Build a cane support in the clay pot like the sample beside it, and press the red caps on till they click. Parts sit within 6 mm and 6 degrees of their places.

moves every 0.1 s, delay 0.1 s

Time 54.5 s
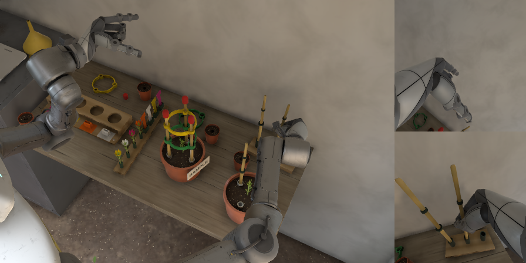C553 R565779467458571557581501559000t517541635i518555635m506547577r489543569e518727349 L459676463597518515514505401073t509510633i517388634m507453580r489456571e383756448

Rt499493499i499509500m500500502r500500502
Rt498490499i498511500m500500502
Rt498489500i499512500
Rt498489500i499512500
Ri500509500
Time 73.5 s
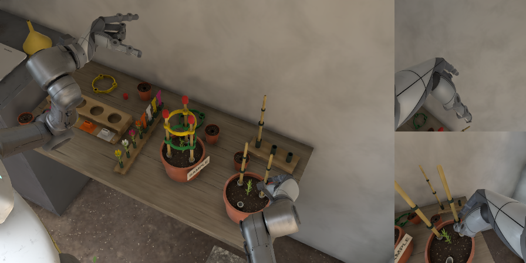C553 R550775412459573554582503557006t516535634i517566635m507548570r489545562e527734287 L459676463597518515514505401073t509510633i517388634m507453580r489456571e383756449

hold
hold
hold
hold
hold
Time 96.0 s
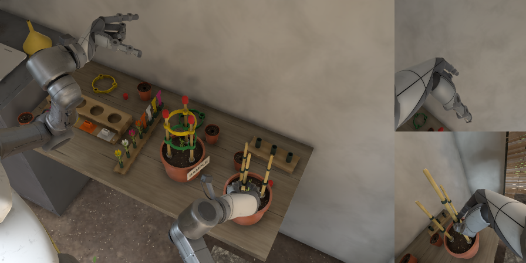C553 R531762403510561579599503485005t516535634i517564636m507548568r489546560e514754291 L459676463597518515514505401073t509510633i517388634m507453580r489456571e383756449

R498527501t500513496e497496468
R499527501t500513496e497496470
R499524500t500513496
R498517501t500513496
Rt500513496
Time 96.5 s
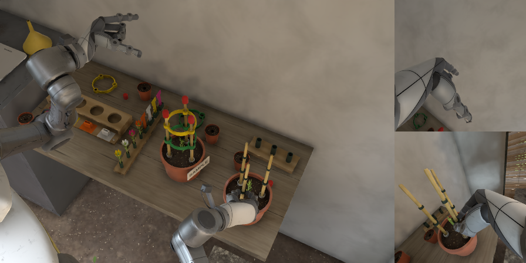C553 R532773403510561579599503485005t516535634i517564636m507548568r489546560e510757288 L459676463597518515514505401073t509510633i517388634m507453580r489456571e383756448

Rt500513496
Rt500513496
Rt500513496
Rt500513496
Rt500513496
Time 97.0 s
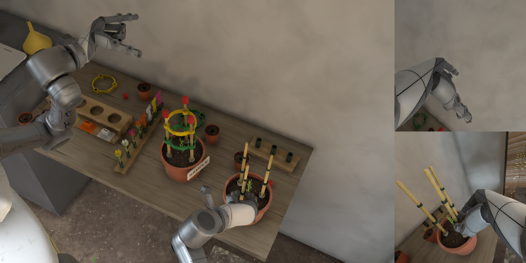C553 R531774403510561579599503485005t516535634i517564636m507548568r489546560e510758287 L459676463597518515514505401073t509510633i517388634m507453580r489456571e383756448

Rt500513496
Rt500513496
Rt500513496
Rt500513496
Rt500513496
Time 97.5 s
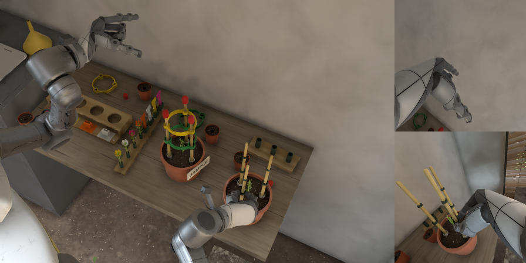C553 R531774403510561579599503485005t516535634i517564636m507548568r489546560e510758287 L459676463597518515514505401073t509510633i517388634m507453580r489456571e383756448

Rt500513496
Rt500513496
Rt500513496
Rt500513496
Rt500513496
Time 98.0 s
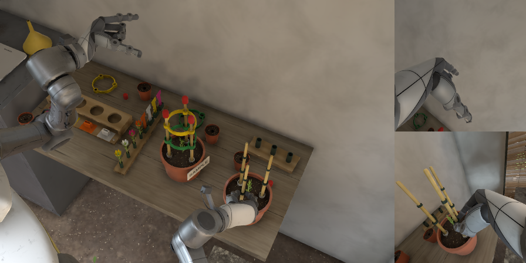C553 R531774403510561579599503485005t516535634i517564636m507548568r489546560e510758287 L459676463597518515514505401073t509510633i517388634m507453580r489456571e383756448

Rt500513496
Rt500513496
Rt500513496
Rt500513496
Rt500513496
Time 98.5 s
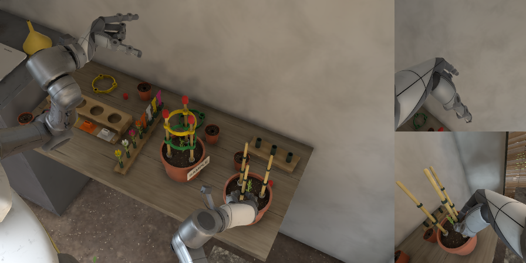C553 R531774403510561579599503485005t516535634i517564636m507548568r489546560e510758287 L459676463597518515514505401073t509510633i517388634m507453580r489456571e383756448

Rt500513496
Rt500513496
Rt500513496
Rt500513496
Rt500513496
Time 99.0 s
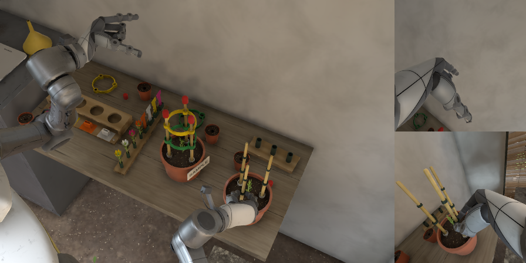C553 R531774403510561579599503485005t516535634i517564636m507548568r489546560e510758287 L459676463597518515514505401073t509510633i517388634m507453580r489456571e383756448

Rt500513496
Rt500513496
Rt500513496
Rt500513496
Rt500513496
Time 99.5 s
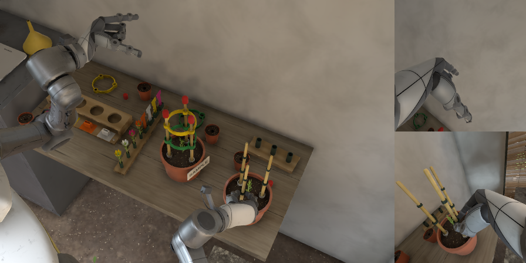C553 R531774403510561579599503485005t516535634i517564636m507548568r489546560e510758287 L459676463597518515514505401073t509510633i517388634m507453580r489456571e383756448

Rt500513496
Rt500513496
Rt500513496
Rt500513496
Rt500513496
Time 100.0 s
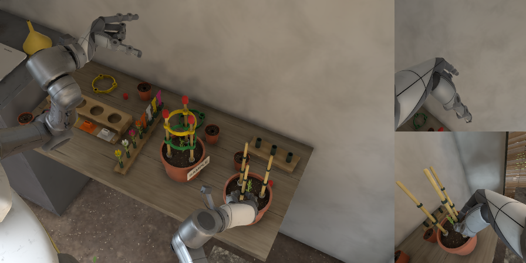C553 R531774403510561579599503485005t516535634i517564636m507548568r489546560e510758287 L459676463597518515514505401073t509510633i517388634m507453580r489456571e383756448

Rt500513496
Rt500513496
Rt500513496
Rt500513496
Rt500513496
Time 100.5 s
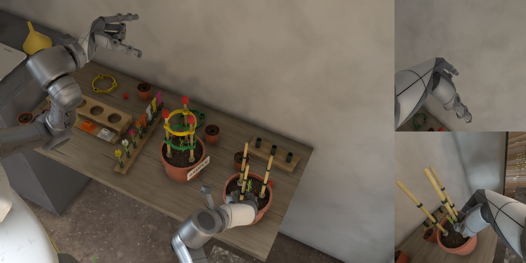C553 R531774403510561579599503485005t516535634i517564636m507548568r489546560e510758287 L459676463597518515514505401073t509510633i517388634m507453580r489456571e383756448

Rt500513496
Rt500513496
Rt500513496
Rt500513496
Rt500513496
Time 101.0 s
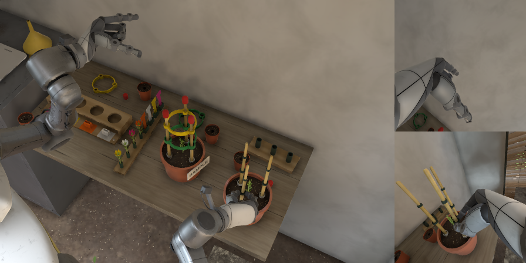C553 R531774403510561579599503485005t516535634i517564636m507548568r489546560e510758287 L459676463597518515514505401073t509510633i517388634m507453580r489456571e383756448

Rt500513496
R498502501t500509497i502490497 Lt501496501i500507502
R498503501t500503499i501497499 Lt501493501i499510502
Rt500499500i500501500 Lt502490501i500513501
Lt502490500i500511500
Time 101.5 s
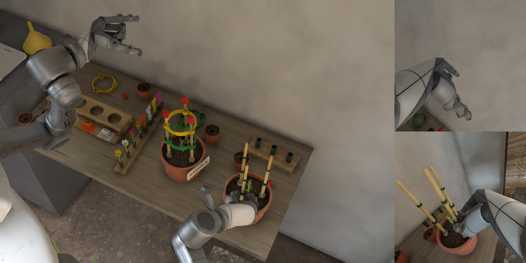C553 R531775403510561579599503485005t516534634i517564636m507548568r489546560e509758287 L459676463597518515514505401067t509506634i517394636m507453580r489456571e383756448

Rt500499500i500501500 Lt502490500i500509500
Ri500501500 Lt502491500i500509500
Rt499497500i499503500 Lt502490500i500510500
Rt499494500i499507500m500500502r500499504 Lt502490500i500509500
R498501499t499495500m500499508r500499506 L499505504t502492500i500503500
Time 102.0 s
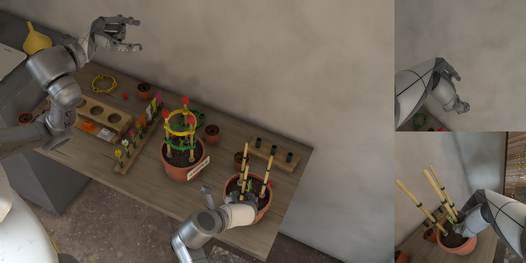C553 R531775403510561579599503485010t515532634i517567636m507548568r489546560e509758287 L459676463597518515514505401041t512489634i517412636m507453580r489456571e383756448

R497497491t500498500m499500506r500499506 L500513507500501501500t501497500i500502500
R495492480m499500503r500499506 L502524510500502503500t500498500
R493488470500501500500m500498504r500499505e506477449 L504535513500503505500t500502500i500502500e506506492
R493487462500503500500m500498505r500499504e504474443 L506545516499503506500t500491499i501512498m500500499r500500499e501508490
R496486456500507500500e500473440 L507551518499504508500t500501500i500500499m500499500r500501500e498508490
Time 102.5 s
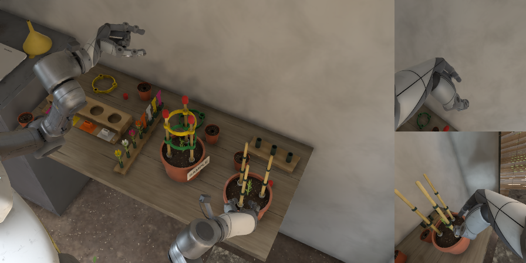C553 R530771392511561579599503484015t515528634i516573636m507546576r489544570e510756280 L461687466596523512511507401034t513484634i517416636m507453580r489456571e376761446

R499487452500509499500e496472438 L508554519500505509500t500499500e500506492
R501486453499511499500m500501502e488479439 L509555519500506510500m500500501r500500501e503504495
R503486457499510500500e483482443 L509555519500506511500t500501500e507501499
R503488465500508500500e485479447 L510555519500506512500e510498502
R502492475500506499500m500501501e488479453 L510555519500506512500i500500501e512496505
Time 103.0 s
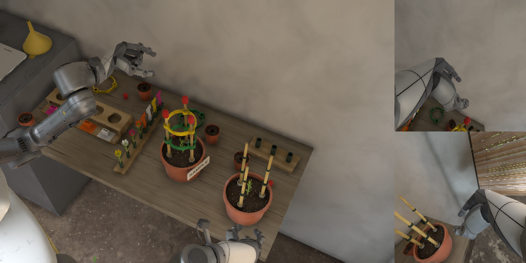C553 R531763370522561576595503470015t515528634i516573636m507546579r489544571e505753262 L466711473592538505502508400032t513483634i517416635m507453580r489457572e358768440

R501497488e492481464 L510555518500506513500e515495506
R499500497 L510555518500506513500e519493508
L510554518500506513500e521493509
L510553518501506513500e524492511
L510553517501506514500
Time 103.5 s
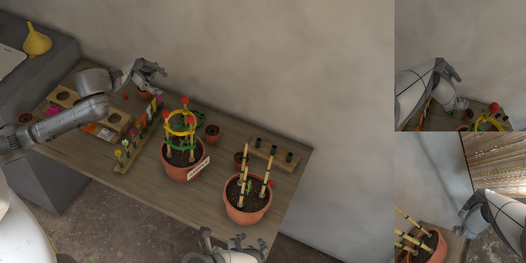C553 R533761362526561575594503465015t515528634i516573636m507547580r489544571e501752256 L472742482580559495488508401033t513483634i517415636m507453580r489456572e349766442

L510554517501507513500
L510553516500507513500
L510553517501506513500
L510553517501505512500e537493510
L511554516500505511500
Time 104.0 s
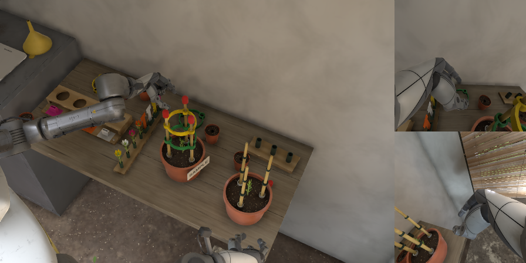C553 R533761362526561575594503465015t515528634i516573636m507547580r489544571e501753256 L477770490563576488475505403033t513483634i517415636m507453580r489456572e351763446

L511553516500505511500
L511552515501505510500
L510549514501504509500
L509543512501504507500
L507533510501503505500
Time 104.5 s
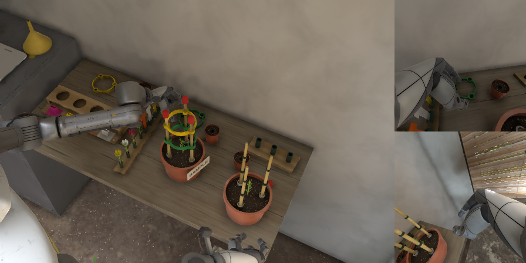C553 R533761362526561575594503465015t515528634i516573636m507547580r489544571e501753256 L481794497549586484467501406033t513483634i517415636m507453580r489456572e360761449

L504523507e533496499
L502512503500500501500e527497498
hold
hold
hold
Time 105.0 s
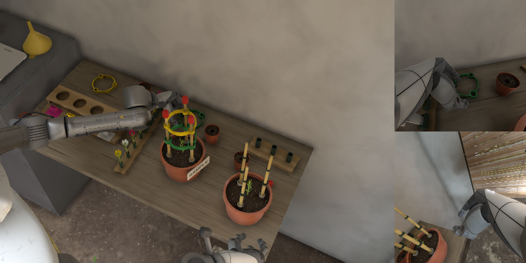C553 R533761362526561575594503465015t515528634i516573636m507547580r489544571e501753256 L483805500544588483465500406033t513483634i517415636m507453580r489456572e365760449

hold
R498502503
hold
hold
L499503500
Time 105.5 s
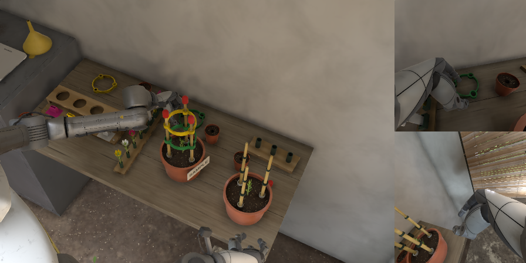C553 R533761362526561575594503465015t515528634i516573636m507547580r489544571e501753256 L483805500544588483465500406033t513483634i517415636m507453580r489456572e365760449

hold
L499503500
hold
hold
L504510497500501500500t500498500i499503500
